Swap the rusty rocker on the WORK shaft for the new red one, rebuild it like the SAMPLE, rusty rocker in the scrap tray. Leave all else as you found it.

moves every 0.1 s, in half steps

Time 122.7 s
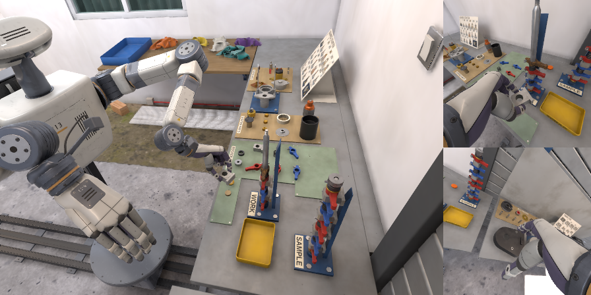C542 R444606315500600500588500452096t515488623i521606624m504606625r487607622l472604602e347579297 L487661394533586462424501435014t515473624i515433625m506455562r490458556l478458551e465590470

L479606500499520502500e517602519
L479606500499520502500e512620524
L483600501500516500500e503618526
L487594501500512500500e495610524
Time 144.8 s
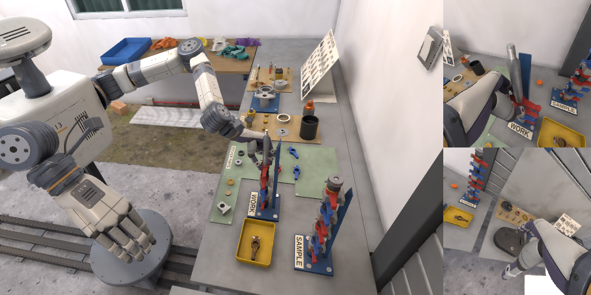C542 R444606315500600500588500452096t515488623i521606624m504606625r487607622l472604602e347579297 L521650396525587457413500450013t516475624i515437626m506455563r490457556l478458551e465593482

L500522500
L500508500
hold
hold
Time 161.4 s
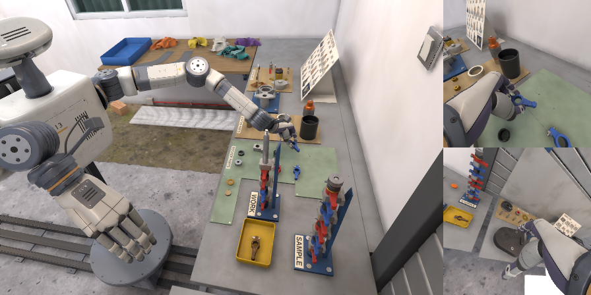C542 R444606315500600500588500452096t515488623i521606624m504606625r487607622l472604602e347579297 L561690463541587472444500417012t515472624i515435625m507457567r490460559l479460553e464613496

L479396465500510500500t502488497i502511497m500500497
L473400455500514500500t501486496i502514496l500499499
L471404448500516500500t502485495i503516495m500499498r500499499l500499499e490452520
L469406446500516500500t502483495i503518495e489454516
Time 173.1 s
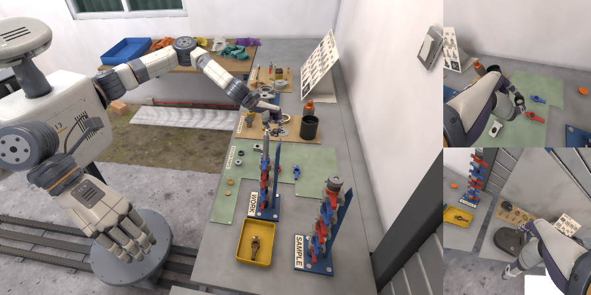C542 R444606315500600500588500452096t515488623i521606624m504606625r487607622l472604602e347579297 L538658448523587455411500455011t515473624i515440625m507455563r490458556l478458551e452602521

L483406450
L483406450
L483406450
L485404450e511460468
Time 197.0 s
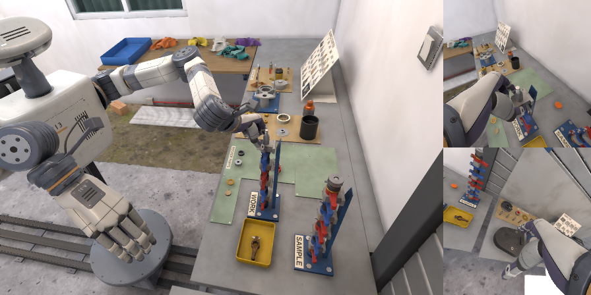C542 R444606315500600500588500452096t515488623i521606624m504606625r487607622l472604602e347579297 L521629395547587481463500407015t515476624i515435626m506455562r490457556l478459551e464590458

Lt500503500i500497500r500501500
Lt500505500i500495500
Lt500513500i500485499m500501505r500500503l500501501
Lt500508500i500488500m500502507r500501504l500502505
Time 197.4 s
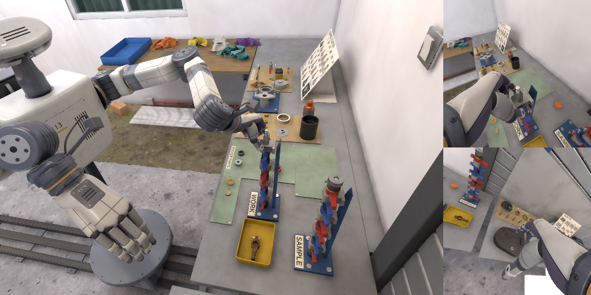C542 R444606315500600500588500452096t515488623i521606624m504606625r487607622l472604602e347579297 L521629395547587481463500407026t515482624i515427626m506456564r490458557l478459551e464590458

Lt500504500i500493500m500501509r500501507l500501504
Lm500500506
Lm500499504r500500504l500500502
hold
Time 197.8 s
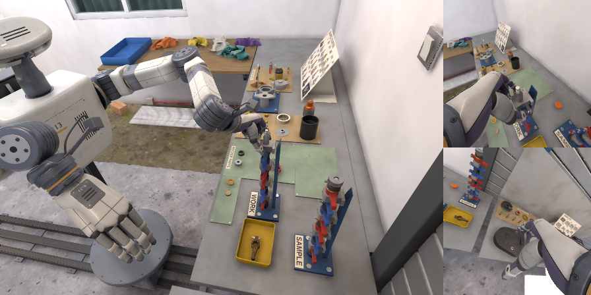C542 R444606315500600500588500452096t515488623i521606624m504606625r487607622l472604602e347579297 L521629395547587481463500407033t514486624i515420626m506457573r490459564l478460556e464590458

L500498500r500500502
L499496502m500500501l501500502
L491482504
L479468509500502500500
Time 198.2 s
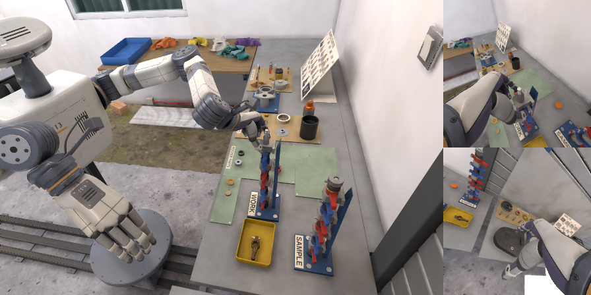C542 R444606315500600500588500452096t515488623i521606624m504606625r487607622l472604602e347579297 L519627396547586481463500407033t514486624i515420626m506456574r490459566l479460558e464590459

L465456513500510500500l500500501
L459458522500522500500
L463478529500530500500l500501501
L474502534499534502500e500496581
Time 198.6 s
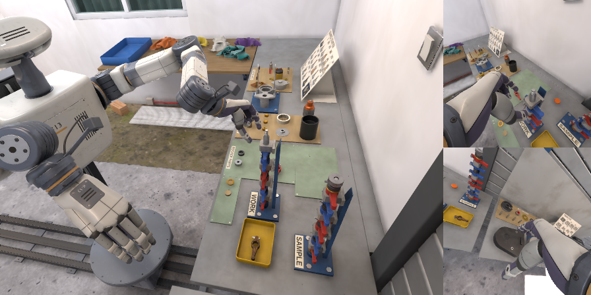C542 R443606315500600500588500452096t515488623i521606624m504606625r487607622l472604602e347579297 L511620400543586474448500415033t514486624i515420626m506456574r490460566l479461559e464586469

L500538544499534502500e501512585
L523566550500532500500
L539584554502526501500
L545588556500524500500
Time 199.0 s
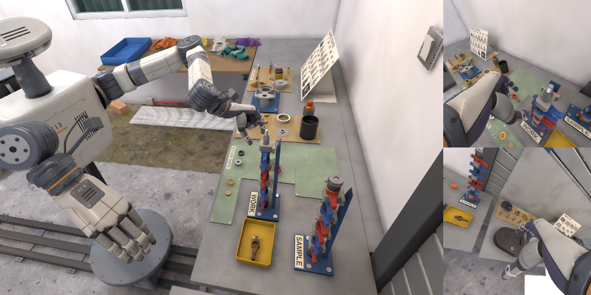C542 R444606315500600500588500452096t515488623i521606624m504606625r487607622l472604602e347579297 L516634410536587466431500427033t514486624i515420626m506456574r490460566l479461560e464592487

L547584555500522500500
L547586555500520500500e488538565
L546584552500520500500
L545586554500522500500
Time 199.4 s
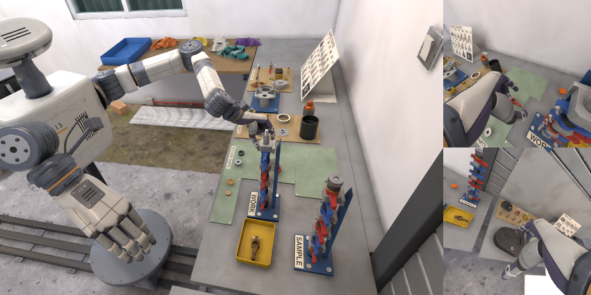C542 R444606315500600500588500452096t515488623i521606624m504606625r487607622l472604602e347579297 L526652421530587461421500439033t514486624i515420626m506456574r490460566l479461560e462600500

L545586554500522500500
L545586554500520500500
L545586554498520499500e486530534
L546586552498520499500e489524526
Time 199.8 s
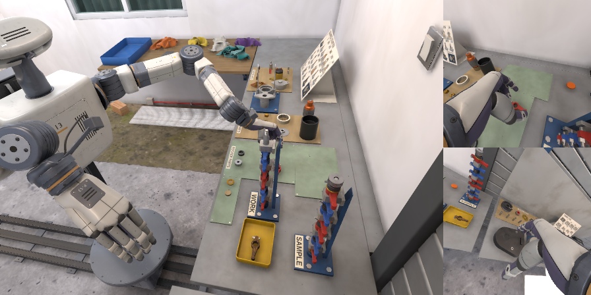C542 R444606315500600500588500452096t515488623i521606624m504606625r487607622l472604602e347579297 L535670432524587456412500452033t514486624i515420626m506456574r490460566l479461560e459608509

L540586544500518500500
L532586536500514500500
L520584524500510500500
L513580514
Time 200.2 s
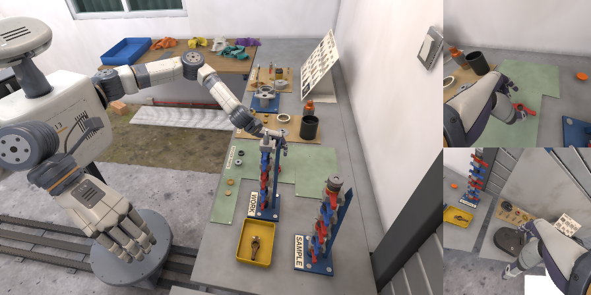C542 R444606315500600500588500452096t515488623i521606624m504606625r487607622l472604602e347579297 L540687439519587454408500461033t514486624i515420626m506456574r490460566l479461560e458615510

L507566506501502498500
L502548501
L500526500e502506492
hold
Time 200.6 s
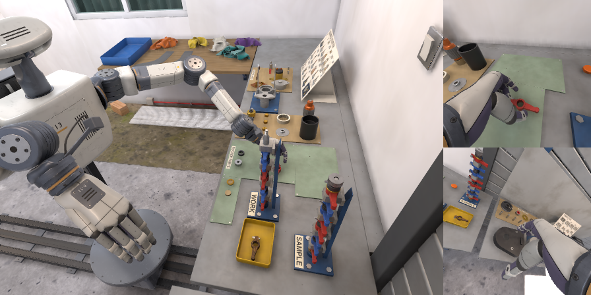C542 R444606315500600500588500452096t515488623i521606624m504606625r487607622l472604602e347579297 L541696439520587454408500461033t514486624i515420626m506456574r490460566l479461560e459620508

hold
hold
L501512498t501495500i500505500
L501524498500498500500
L501530498t500495500i500506500
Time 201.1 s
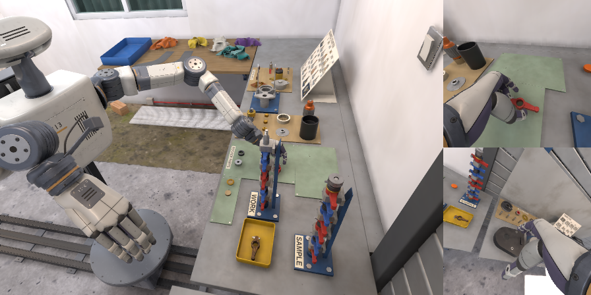C542 R444606315500600500588500452096t515488623i521606624m504606625r487607622l472604602e347579297 L541698439520587454408500460028t515483624i515424626m506456574r490460566l479461560e459620507

L500528500t500496500i500506500
L499522502t500496500i500506500
L499516502t500496500i500507500
L500508500t500496500i500507500
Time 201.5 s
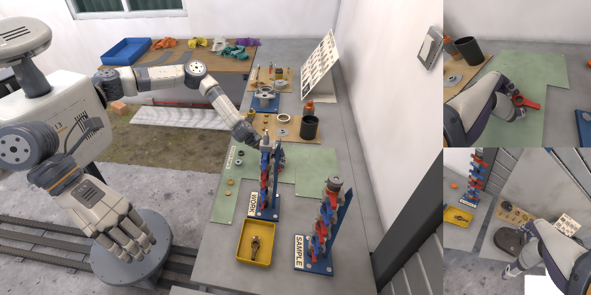C542 R444606315500600500588500452096t515488623i521606624m504606625r487607622l472604602e347579297 L541703439520587455408500460019t515478624i515431626m507456574r490460566l479461560e460623506

Lt500496500i500507500
Lt500495500i500502500
Lt500499500i500503499
Lt500493498i501510497m500500499r500500499l500500499
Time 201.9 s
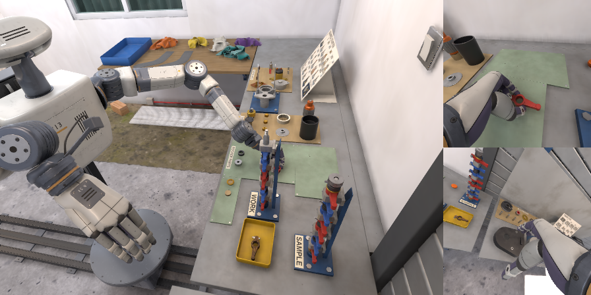C542 R444606315500600500588500452096t515488623i521606624m504606625r487607622l472604602e347579297 L541703439520587454408500460015t515475625i515435626m507456574r490460566l479461560e460623505

Lt501487496i503517495m500500497r500500497l501500497
Lt501481494i503520493
Lm500500497r500500497l501499497
Lt502481495i503518494m500500497r500500497l501499497
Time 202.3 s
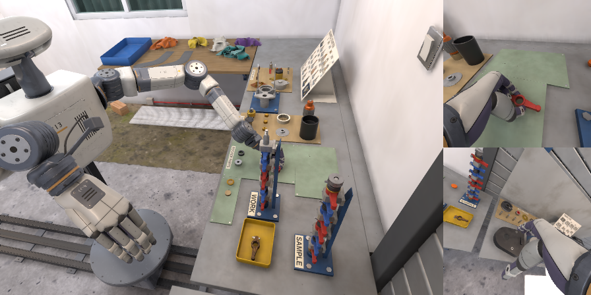C542 R444606315500600500588500452096t515488623i521606624m504606625r487607622l472604602e347579297 L541704439520587454408500460013t515475624i515437625m507456571r490460563l479461557e460623505

L500496500m500500497r500500497
L500480500m500500497r500500497l500500498
L500456500
L501426498m500500497r500499497l500500498e497462518
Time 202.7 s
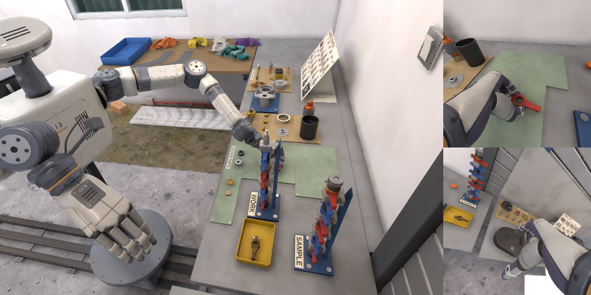C542 R444606315500600500588500452096t515488623i521606624m504606625r487607622l472604602e347579297 L541700439520587455408500460013t515475624i516437625m507456568r490460559l479460554e459622507

L497404495e497450520
L495392488500498500500m500500497l500499498
L490392483m500500497r499499499
L490392476499498502500
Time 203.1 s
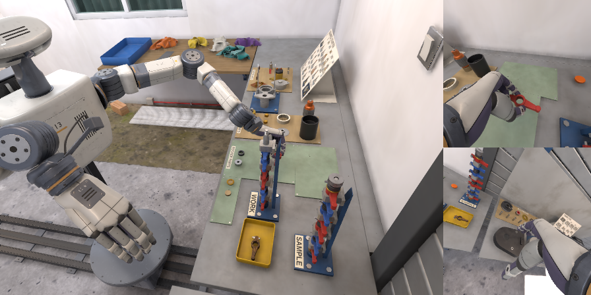C542 R444606315500600500588500452096t515488623i521606624m504606625r487607622l472604602e347579297 L540679437521587455409501459013t515475624i516437625m507456564r490459557l479459551e458612511

L489392474499498502500e496460505
L487394473500498500500m500499499r500499499l500499499e501460496
L487392472500498500500e499456496
L487394472500498500500
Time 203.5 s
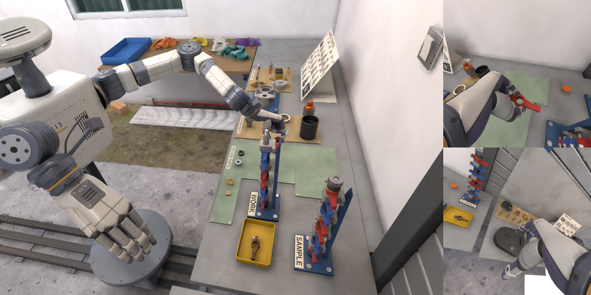C542 R444607315500600500588500452096t515488623i521606624m504606625r487607622l472604602e347579297 L537657431521587455410500457013t515475624i516437625m507455562r490458556l478458551e458604511

L488392470500498500500
L487394472500496500500
L487392472e505458476
L487394472500498500500e503454476
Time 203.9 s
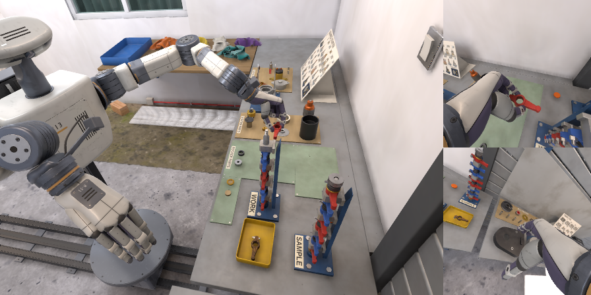C542 R444606315500600500588500452096t515488623i521606624m504606625r487607622l472604602e347579297 L535635426522587455411500455014t515475624i516437625m507455562r490457556l478458550e458596508

L486392469500498500500e502454471
L484394467500496500500e503456466
L482402460e503456459
L474424439500498500500e506460448
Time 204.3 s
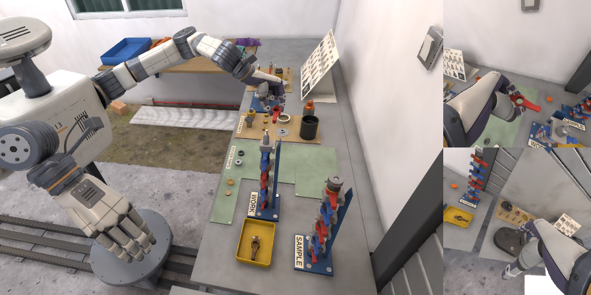C542 R444606315500600500588500452096t515488623i521606624m504606625r487607622l472604602e347579297 L532613418523587456411500454013t515475624i516437625m507455562r490457556l478458550e459587501

L462452419e507464438
L459480408t504481495
L460500412
L469512433
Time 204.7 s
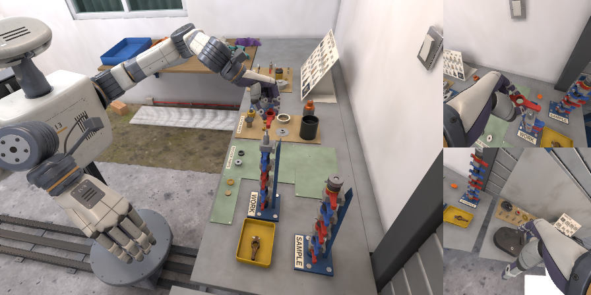C542 R444606315500600500588500452096t515488623i521606624m504606625r487607622l472604602e347579297 L524607401523587456412500453013t516475624i516437626m507455562r490457556l478458550e461581487

L479516457
L491510481
L496504493
hold
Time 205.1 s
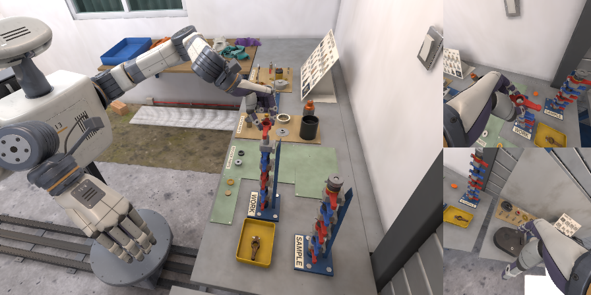C542 R444606315500600500588500452096t515488623i521606624m504606625r487607622l472604602e347579297 L521609395524587456412500453013t517475624i516437626m507455562r490457556l478458550e462582483

hold
L503512503
L505526505
L503540505e504514509
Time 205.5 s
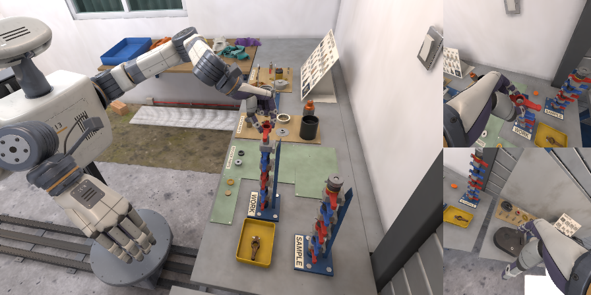C542 R444606315500600500588500452096t515488623i521606624m504606625r487607622l472604602e347579297 L521613395523587456412500453013t517475624i516437626m507455562r490457556l478458550e462583483

L501542502t501481495e502510509
L499544502
L498542499
L500534500
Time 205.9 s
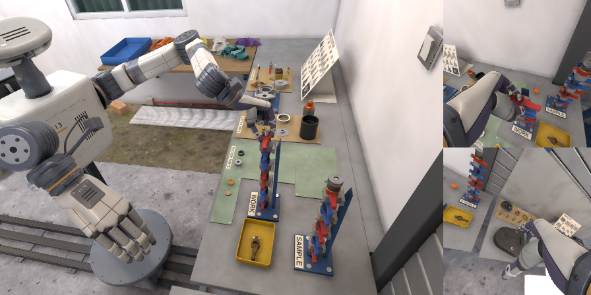C542 R444606315500600500588500452096t515488623i521606624m504606625r487607622l472604602e347579297 L521622395523587456412500453013t516475624i516437626m507455562r490457556l478458550e463586484

L500522500
L499510502
hold
hold
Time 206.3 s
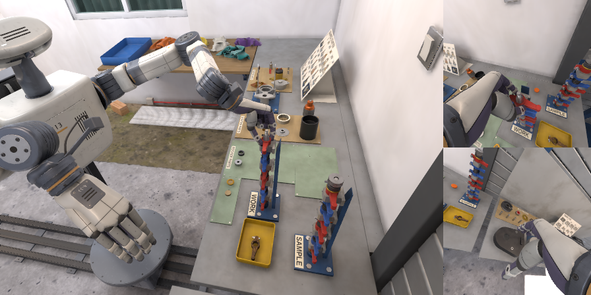C542 R444606315500600500588500452096t515488623i521606624m504606625r487607622l472604602e347579297 L521624396523587456412500453013t516475624i516437626m507455562r490457556l478458550e463587485

hold
Lt501491498i501510497
Lt501500500i500501500
L500498500t500502500i500498500
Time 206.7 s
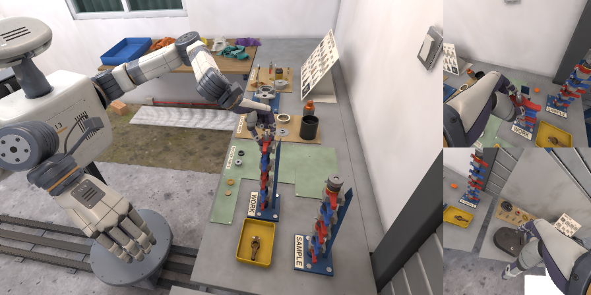C542 R444606315500600500588500452096t515488623i521606624m504606625r487607622l472604602e347579297 L521624396523587456412500453016t516476624i515436626m507455562r490457556l478458550e463587485

Lt500504500i500496500
Lt500509500i500487500m500500502r500501502l500501501
Lt500514500i500483500m500501506r500503503l501502505
Lt500508500r500502506l500501504
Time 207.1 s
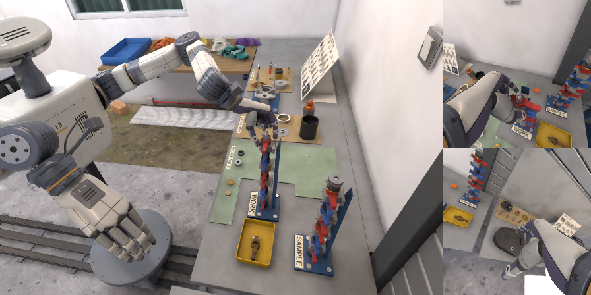C542 R444606315500600500588500452096t515488623i521606624m504606625r487607622l472604602e347579297 L521624396523587456412500453034t516487624i515421626m507456566r490460559l478460553e463587485

Li500495499m499500506r500501504l501502504
Lm499500506l500501504
Lm500500505r500500502l501501504
Lr500500502l500499503
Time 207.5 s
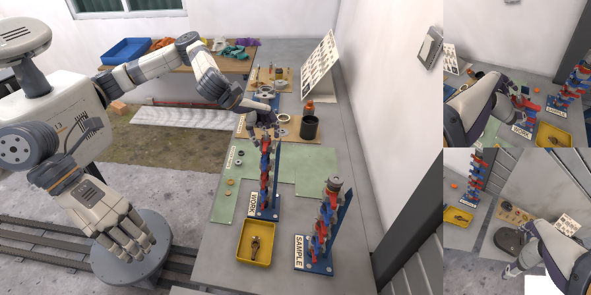C542 R444606315500600500588500452096t515488623i521606624m504606625r487607622l472604602e347579297 L521624396523587456412500453035t516488624i515419625m506456573r490460563l479461559e463587485

Lm500500502r500500502l500500502
L496490505r500500502
L492474512r500500502
L486460529
L474454549
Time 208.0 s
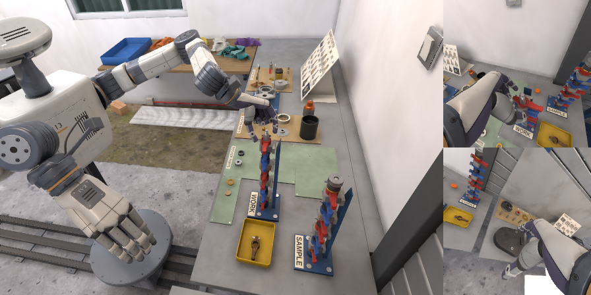C542 R444606315500600500588500452096t515488623i521606624m504606625r487607622l472604602e347579297 L520619398523587456412500453035t516488624i515419625m506456575r490460565l478461560e462586487

L464478561e482492564
L457524558500502500500e483508568
L455570548e490528557
L459594534502502499500e495540546
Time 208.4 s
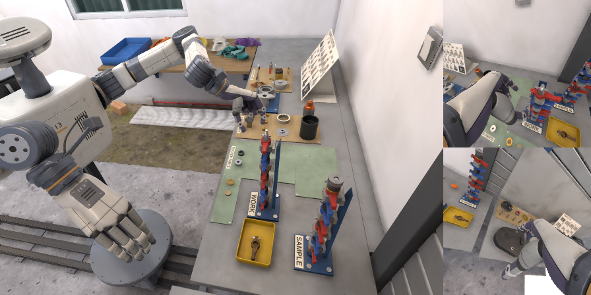C542 R443606315500600500588500452096t515488623i521606624m504606625r487607622l472604602e347579297 L511622410524586456411500454035t516488624i515419625m506456575r490460566l478461560e459588500

L464600525e497538532
L462602523e497536526
L462600523501500498500
L462600525
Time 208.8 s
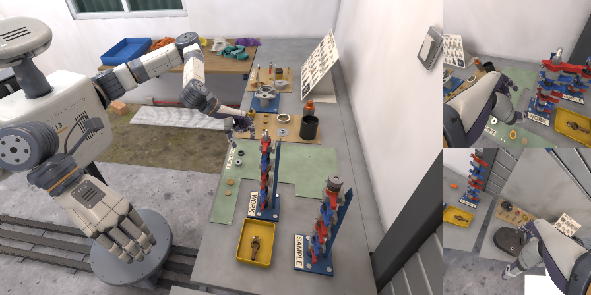C542 R444606315500600500588500452096t515488623i521606624m504606625r487607622l472604602e347579297 L504643415525587456411502454035t516488624i515419625m506456575r490460566l478461560e459596507

L464600525
L464600525500502500500e497538518
L464598523501502498500e498534508
L465596521
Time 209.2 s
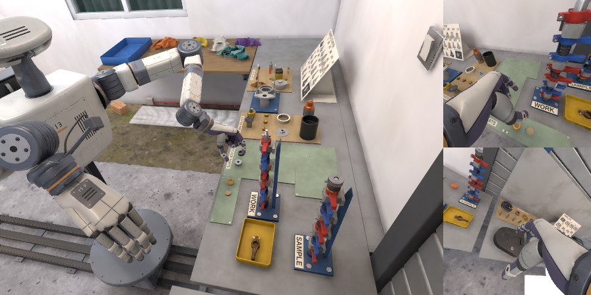C542 R444606315500600500588500452096t515488623i521606624m504606625r487607622l472604602e347579297 L496664420525586456411503455035t516488624i515419625m506456575r490460566l478461560e458604510

L467596520
L474596518
L482592514502500499500e506540487
L488584507e505542489
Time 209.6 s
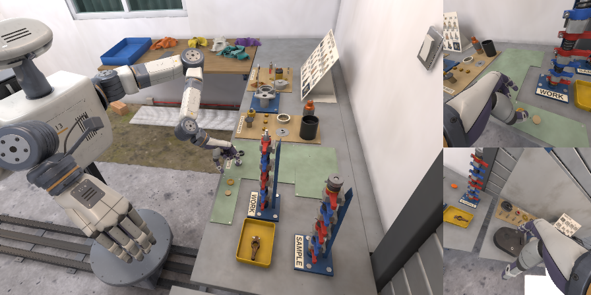C542 R444606315500600500588500452096t515488623i521606624m504606625r487607622l472604602e347579297 L491683424526586457411504455035t516488624i515419625m506456575r490460566l478461560e459613510

L493574504e501548490
L497560503e499540496
L500536500e501520496
L500518500e501508496
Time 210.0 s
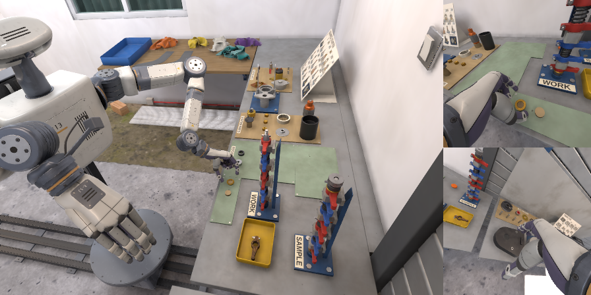C542 R444606315500600500588500452096t515488623i521606624m504606625r487607622l472604602e347579297 L490696425526587457411505455035t516488624i515419625m506456575r490460566l478461560e459621508

hold
hold
hold
L500510500t500495500i500505500
